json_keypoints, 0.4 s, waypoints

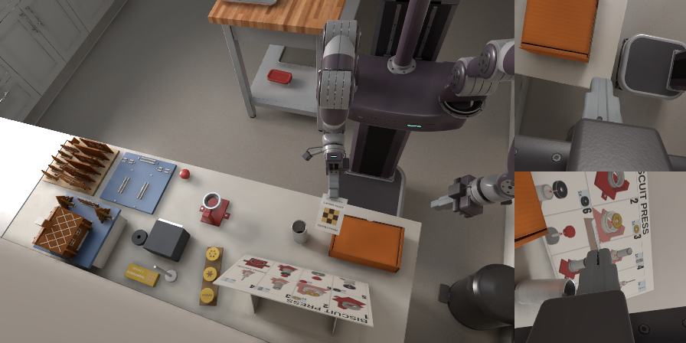R 425 -123 1062, 95 20 -23, 24 1 97, 0. L 401 164 1084, 2 -49 -87, -100 -1 -2, 0. Base. Camera 870 -70 2050, -41 -27 -87, -29 94 -16
{"right": {"points": [310.9, -146.9, 1089.7, 422.7, -122.8, 1051.9, 427.5, -122.6, 1071.6]}, "left": {"points": [398.7, 223.0, 1188.5, 391.3, 163.9, 1083.8, 411.3, 164.1, 1084.2]}, "base": [0.0, 0.0, 0.000]}

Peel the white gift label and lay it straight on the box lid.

{"right": {"points": [310.9, -148.0, 1089.5, 422.7, -123.8, 1051.9, 427.4, -123.6, 1071.3]}, "left": {"points": [398.7, 221.6, 1188.7, 391.3, 162.7, 1083.9, 411.3, 162.9, 1084.3]}, "base": [-2.9, 23.3, 0.003]}
